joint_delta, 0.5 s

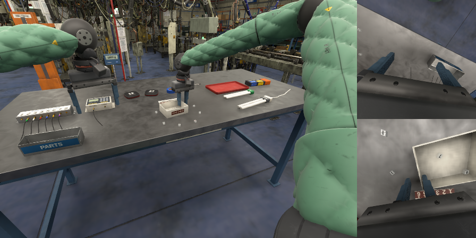R joints -39 132 22 95 121 -66 25, 787 -512 24, 0 0 -100, 8 100 0, 30. L joints 105 19 -85 98 -75 97 -99, 701 -101 153, 0 0 -100, 0 100 0, 110. Torso joints 460. Camera 138 -54 393, 72 -48 -51, -55 -83 0

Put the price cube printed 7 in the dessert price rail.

R538516485517525491583500
